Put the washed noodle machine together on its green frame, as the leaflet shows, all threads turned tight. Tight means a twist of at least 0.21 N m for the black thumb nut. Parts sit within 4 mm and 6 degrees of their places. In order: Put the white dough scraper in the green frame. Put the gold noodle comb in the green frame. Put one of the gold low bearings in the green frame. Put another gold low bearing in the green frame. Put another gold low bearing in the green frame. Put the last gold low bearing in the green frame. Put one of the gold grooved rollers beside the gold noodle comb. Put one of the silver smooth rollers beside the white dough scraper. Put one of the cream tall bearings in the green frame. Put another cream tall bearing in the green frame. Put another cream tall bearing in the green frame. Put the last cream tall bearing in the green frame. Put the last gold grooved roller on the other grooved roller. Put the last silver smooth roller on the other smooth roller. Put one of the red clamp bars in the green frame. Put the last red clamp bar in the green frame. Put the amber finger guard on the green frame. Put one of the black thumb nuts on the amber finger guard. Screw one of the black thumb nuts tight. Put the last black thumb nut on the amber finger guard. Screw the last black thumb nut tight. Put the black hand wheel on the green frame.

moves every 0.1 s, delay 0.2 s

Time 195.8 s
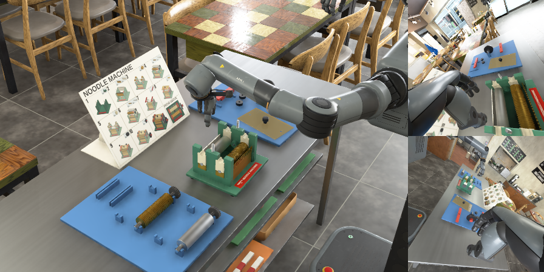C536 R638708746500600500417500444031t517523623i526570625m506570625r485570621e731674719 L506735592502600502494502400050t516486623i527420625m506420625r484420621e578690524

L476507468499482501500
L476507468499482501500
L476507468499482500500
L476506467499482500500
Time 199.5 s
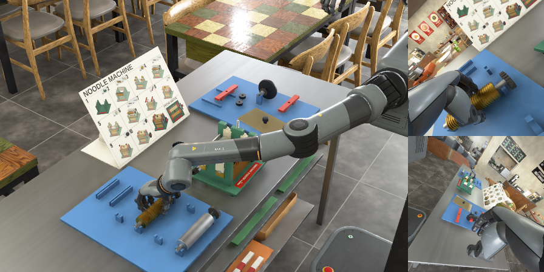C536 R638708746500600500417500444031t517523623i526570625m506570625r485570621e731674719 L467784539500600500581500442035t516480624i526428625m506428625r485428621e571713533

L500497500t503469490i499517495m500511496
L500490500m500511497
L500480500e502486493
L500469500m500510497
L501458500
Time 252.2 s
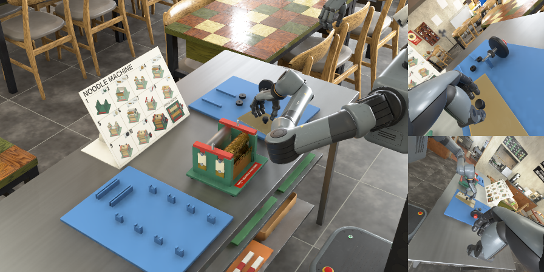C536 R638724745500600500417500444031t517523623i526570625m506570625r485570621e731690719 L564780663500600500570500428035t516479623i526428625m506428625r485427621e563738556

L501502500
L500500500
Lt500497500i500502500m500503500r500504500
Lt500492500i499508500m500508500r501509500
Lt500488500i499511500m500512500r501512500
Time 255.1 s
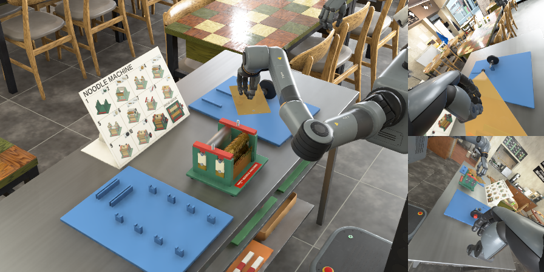C536 R638724745500600500417500444031t517523623i526570625m506570625r485570621e731690719 L543736629500600501509501400014t517466622i525437624m506434625r486441621e577709524

L479495465499519499500m500512495e497506502
L479496466499520500500e493510506
L479497466499520500500
L479499467499519500500
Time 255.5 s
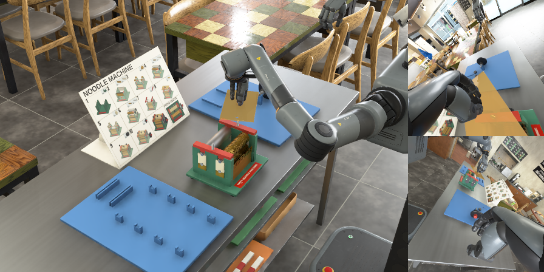C536 R638724746500600500417500444031t517523623i526570625m506570625r485570621e731690719 L534733614500600501480501402014t517466622i525437624m506434625r486441621e578708523

L481511469499517499500
L483522472499515499500
L490527482498510500500
L496525493498505500500
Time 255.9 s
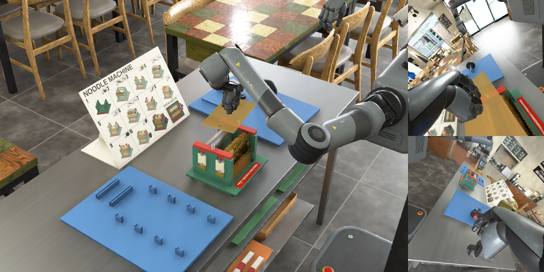C536 R638724746500600500417500444031t517523623i526570625m506570625r485570621e731690719 L525734600500600502454501411014t517466622i525437624m506434625r486441621e575713526

L500515499
L501505500
hold
hold
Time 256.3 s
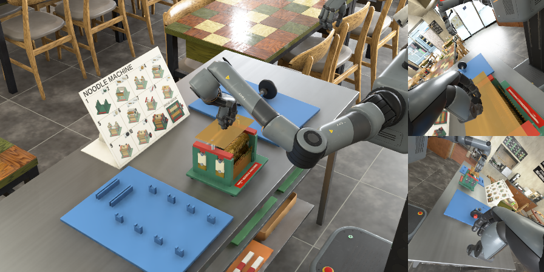C536 R638724745500600500417500444031t517523623i526570625m506570625r485570621e731690719 L522743595500600500445501416014t517466622i525437624m506434625r486441621e574717527

L501501500501499500500
L502503501
L502504501
L501503500
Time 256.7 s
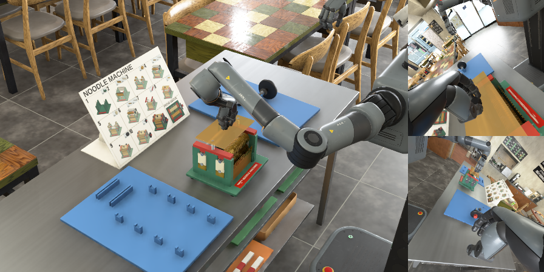C536 R638724745500600500417500444031t517523623i526570625m506570625r485570621e731690719 L522744595500600501446501416014t517466622i525437624m506434625r486441621e574717526

L500503500
L500504500
L500505500
L501505500
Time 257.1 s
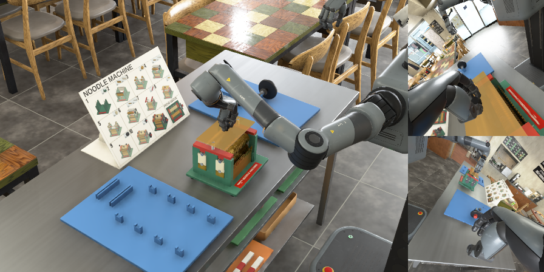C536 R638724745500600500417500444031t517523623i526570625m506570625r485570621e731690719 L522745595500600501446501416014t517466622i525437624m506434625r486441621e575717526

hold
L500500500500499501500
hold
L501499500500500500500
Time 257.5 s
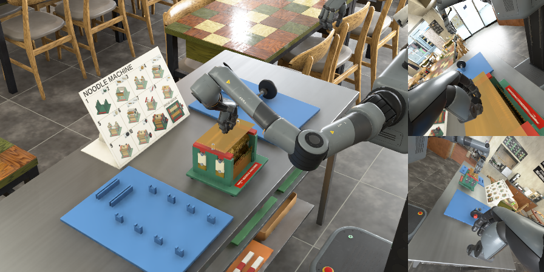C536 R638724745500600500417500444031t517523623i526570625m506570625r485570621e731690719 L522747595500600501446501416014t517466622i525437624m506435624r486441621e575718525

hold
L500500500
L500501500
L500503500500501499500
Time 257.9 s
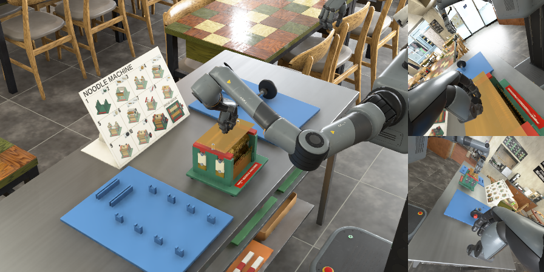C536 R638724745500600500417500444031t517523623i526570625m506570625r485570621e731690719 L522747595500600501446501416014t517466622i525437624m506435624r486441621e575718525

L501505500
L500506500500500500500
L500505500
L501503500t505476490i499515495m500513495
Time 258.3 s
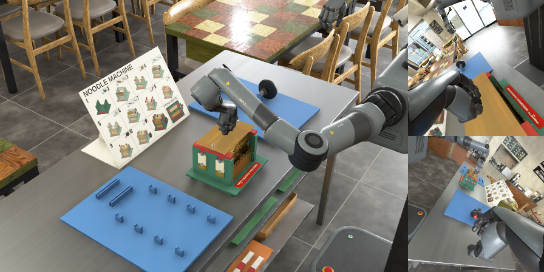C536 R638724745500600500417500444031t517523623i526570625m506570625r485570621e731690719 L522749595501600501446501416014t517466622i525437624m506435624r486441621e575718525

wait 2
Lt503481493i499511496m500509496
Lt501493498i500504499m500503499
Lt500501500i500499500m500499500r500499500
Lt500501500i500499500m500499500r500498500
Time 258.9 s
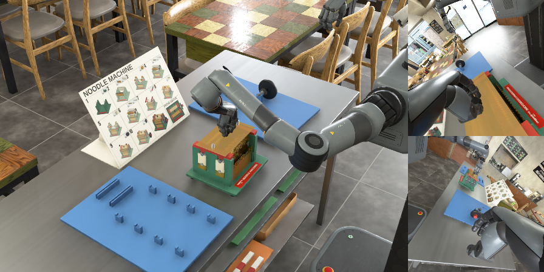C536 R638724745500600500417500444031t517523623i526570625m506570625r485570621e731690719 L522750595500600501446501416014t517467622i525437624m506435624r486441621e575719525

Lt500501500i500498500m500498500r500497500
Lt500502500i500498500m500498500r500497500
Lt500503500i500496500m500496500r500496500
Lt500503500i500497500m500497500
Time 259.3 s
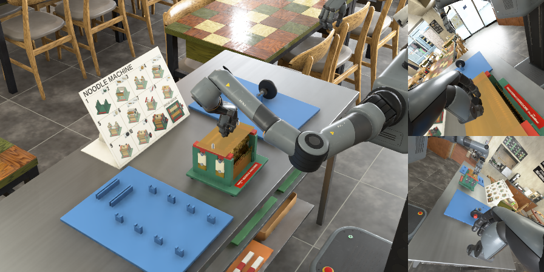C536 R638724745500600500417500444031t517523623i526570625m506570625r485570621e731690719 L522751595500600501446501416019t517469623i525435624m506433625r486439621e575719525

Lt500504500i500499500m500499500r500495500
Lt500504500r499494500
L500498500i500500501
L501489500t500502501
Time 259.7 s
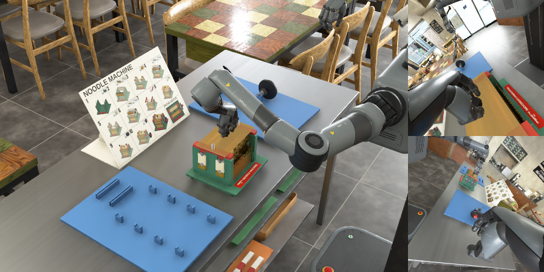C536 R638724745500600500417500444031t517523623i526570625m506570625r485570621e731690719 L522750595500600501446501416025t517472623i525431624m506430625r486435621e575719525

L501478500i500499500
L501466504500498500500e498489504
L502461510500494500500e495487506
L504473520500489500500e497491504
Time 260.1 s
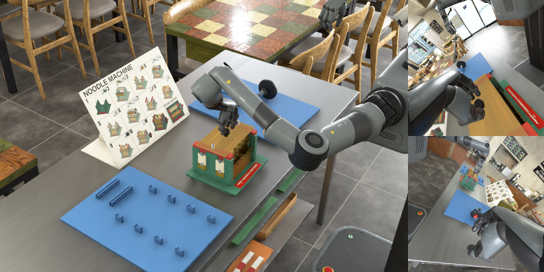C536 R638724745500600500417500444031t517523623i526570625m506570625r485570621e731690719 L523746595500600501446501416029t517476624i525431625m506430625r485430621e575718525

L506490529500485500500t500502500i500497500m500498500r500498500
L506500532500482500500t500505500i500495500m500496500r500496500
L505504533500482500500
L506506533500482500500t500503500
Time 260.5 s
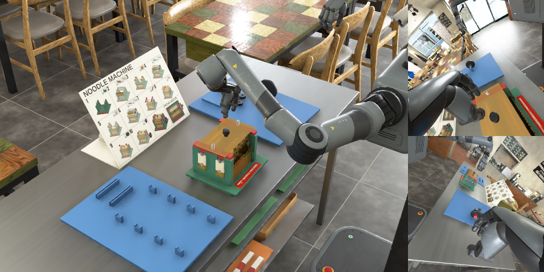C536 R638724746500600500417500444031t517523623i526570625m506570625r485570621e731690719 L524734603500600500459500409029t517476624i526430625m506430625r485429621e574714527

L506507534501482501500
L506506534501482501500
L506506534501482500500
L506506534500482500500
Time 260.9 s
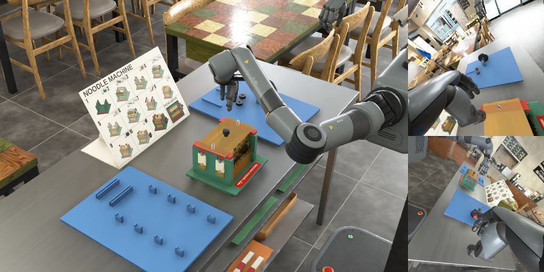C536 R638724745500600500417500444031t517523623i526570625m506570625r485570621e731690719 L527736618500600500486500401038t517480624i526426625m506426625r485426621e573714528

L506506533500482501500
L506506534501482501500
L506506534501482501500
L507506534501482501500
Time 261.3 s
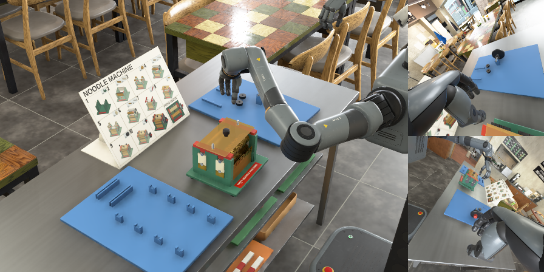C536 R638724745500600500417500444031t517523623i526570625m506570625r485570621e731690719 L529739632500600499514499401038t517480624i526426625m506426625r485426621e570716532

L506506533500482500500
L506506533500482500500
L506506534500482501500
L506506534500482501500
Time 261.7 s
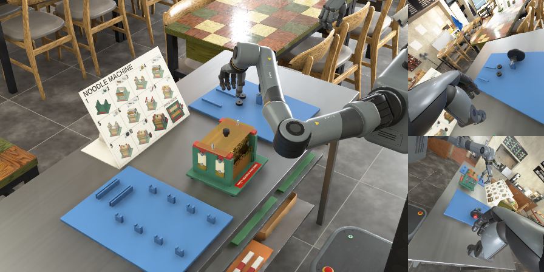C536 R638724745500600500417500444031t517523623i526570625m506570625r485570621e731690719 L532741647500600500540500409038t517480624i526426625m506426625r485426621e565719542

L506506533500482501500
L506506533500482500500
L506506533501482500500e494501539
L506506533500482501500
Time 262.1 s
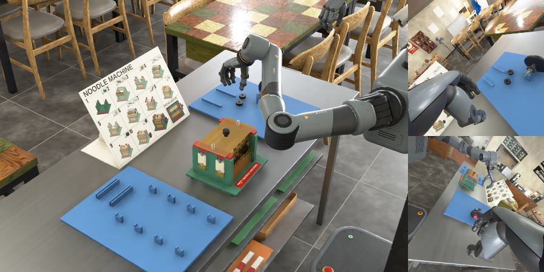C536 R638724745500600500417500444031t517523623i526570625m506570625r485570621e731690719 L534744662500600499564500423038t517480624i526426625m506426625r485426621e560723556

L506506533500482501500
L506506534500482500500
L506506534500482500500
L506509533500483501500
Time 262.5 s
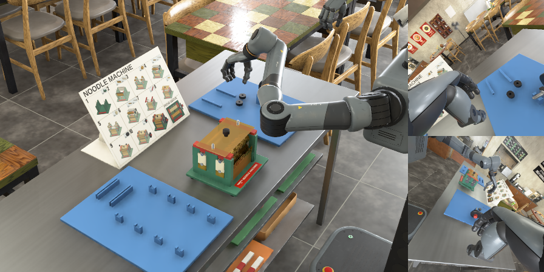C536 R638724745500600500417500444031t517523623i526570625m506570625r485570621e731690719 L537746677500600500583500444038t517480624i526426625m506426625r485426621e559724574

L505515532500483501500
L504527526500485501500
L504538519500489501500
L502539510501495500500e506514510
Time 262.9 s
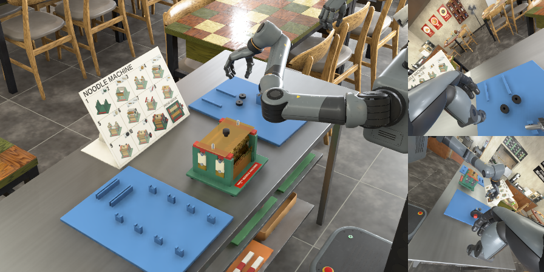C536 R638724746500600500417500444031t517523623i526570625m506570625r485570621e731690719 L539751692501600499595499468038t517480624i526426625m506426625r485426621e562724594

L501534503e502512500
L500528499
L500522499500500500500
L500513500
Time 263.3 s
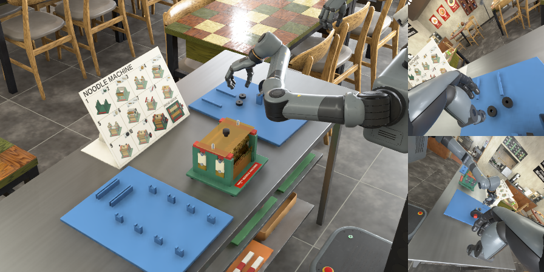C536 R638724746500600500417500444031t517523623i526570625m506570625r485570621e731690719 L540766697500600500598500478038t517480624i526426625m506426625r485426621e565730600

hold
hold
hold
L500510500
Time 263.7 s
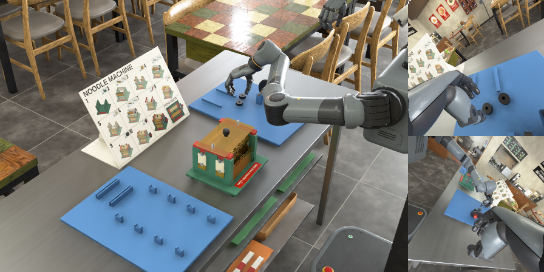C536 R638724746500600500417500444031t517523623i526570625m506570625r485570621e731690719 L540773697500600500598500478038t517480624i526426625m506426625r485426621e566733600

L499521500
L499526500
L499524500
L500520499
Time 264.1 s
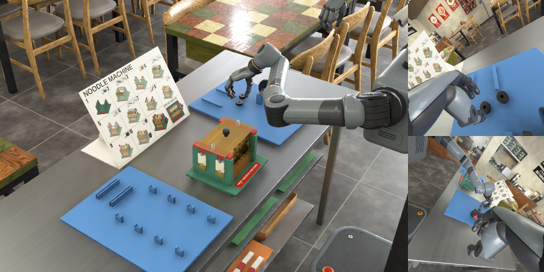C536 R638724745500600500417500444031t517523623i526570625m506570625r485570621e731690719 L540777697500600500598499478038t517480624i526426625m506426625r485426621e566735600

L500515499
L501508500
hold
L500502500500500500500
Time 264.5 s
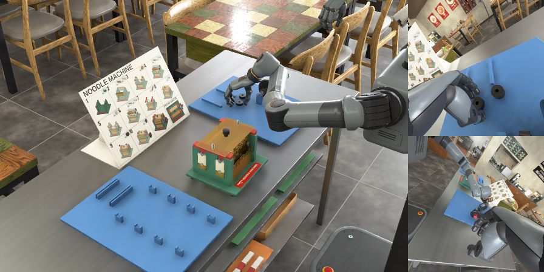C536 R638724745500600500417500444031t517523623i526570625m506570625r485570621e731690719 L540786697500600500598500478038t517480624i526426625m506426625r485426621e567739600

Lt500496500i500502500m500503500r500503500
Lt500490500i499508500m500509500r501509500
Lt500488500i499511500m500511500r501511500
Lt501492499i500503500m500501500r500505500
Lt503479494i499509497m500504498r500504500
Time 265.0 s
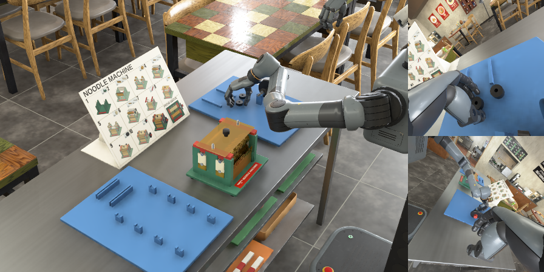C536 R638724745500600500417500444031t517523623i526570625m506570625r485570621e731690719 L540786697500600500598500478034t516479624i526428625m506429625r485429621e567739599

Lt504469489i499513495m500507496r500503500
L499501500t504469488i499517494m500510496
L500491499t504472490e497492499
L500479499
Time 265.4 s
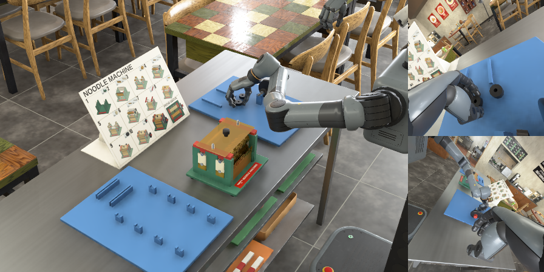C536 R638724745500600500417500444031t517523623i526570625m506570625r485570621e731690719 L540786697500600500598500478021t516471623i525434624m506433624r486437621e567739600

L500467500
L499461500t504479493i499513496m500508498
L500458500t504481494i499512497m500507498
L500459500
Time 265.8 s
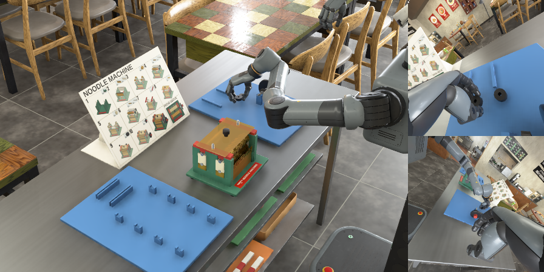C536 R638724746500600500417500444031t517523623i526570625m506570625r485570621e731690719 L540778697500600500598500478020t515470623i525434624m506433624r486438621e566735599

L500466500500500500500
L500476500e498485502
L500487500e499491501
hold
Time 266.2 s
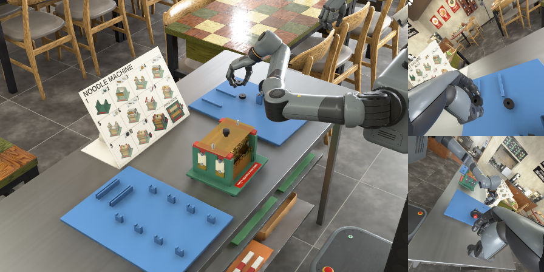C536 R638724746500600500417500444031t517523623i526570625m506570625r485570621e731690719 L540761697500600500598500478021t516471623i525433624m506433624r486438621e565729600

L500500500
hold
L500500500
R500497500
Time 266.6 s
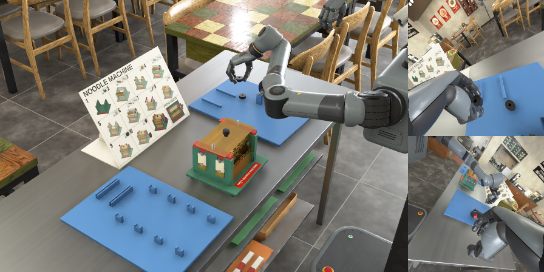C536 R638724746500600500417500444031t517523623i526570625m506570625r485570621e731690719 L540758697500600500598500478021t516470623i525433625m506433624r486438621e565727601

R500493500e500494500 L500501500e500497499
R500489500e500488500 Le500493499
R500486500e500485500 Lt502482494i499513496e501491498
R500484499e500483500 Le501491498
R500483499e500482500 Le501491498
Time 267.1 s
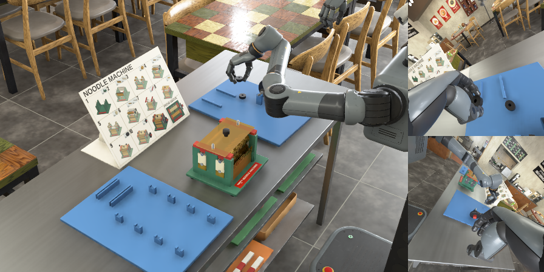C536 R638721746500600500417500444031t517523623i526570625m506570625r485570621e731687719 L540758697500600500598500478021t516470623i525433625m506433624r486438621e565725601

R500482500e500482500 Le501490498
R500482500e500483500 Le501490498
R500484500e500484500 L500499499e501491499
R500488500e500487500 Le501493499
